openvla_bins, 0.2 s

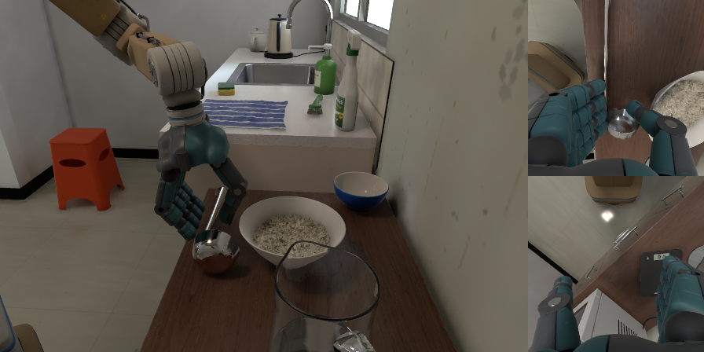R -212 179 134, -1 89 45, 75 -29 60, 156, tips 0 -96 181, 43 93 184, 14 93 184, -14 93 184, -43 93 184. L -104 69 686, 12 89 44, 99 -9 -9, 35, tips 0 32 180, 43 -29 184, 14 -29 184, -14 -29 184, -43 -29 184. Camera 1274, 1 -89 -45

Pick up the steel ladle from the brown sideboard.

128 128 128 128 128 128 255 128 128 128 128 128 128 128 128 128 128 128 128 128 128 128 125 123 143 128 127 133 58 128 128 128 128 128 128 128 128 128 128 128 128 128 128 128
